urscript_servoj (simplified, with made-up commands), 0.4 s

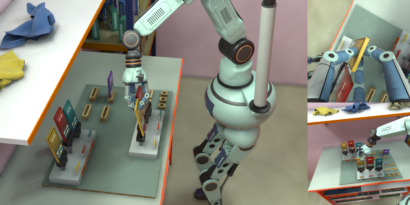R joints -20 18 101 37 52 14, 446 291 244, -2 52 -85, 95 -25 -17, 9, tips 0 -11 147, 11 7 147, -11 8 147. Torso joints 306. Base. Camera 514 1472 1231, -9 -77 -63, -99 11 0
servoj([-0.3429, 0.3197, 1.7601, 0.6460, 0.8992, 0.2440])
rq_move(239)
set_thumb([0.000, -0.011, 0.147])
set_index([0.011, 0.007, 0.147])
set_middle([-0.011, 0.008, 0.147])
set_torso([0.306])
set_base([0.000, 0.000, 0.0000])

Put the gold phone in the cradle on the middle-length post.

servoj([-0.3404, 0.3378, 1.7484, 0.6321, 0.8773, 0.2558])
rq_move(255)
set_thumb([0.000, 0.009, 0.134])
set_index([0.002, -0.006, 0.139])
set_middle([-0.001, -0.006, 0.139])
set_base([0.000, 0.000, -0.0001])
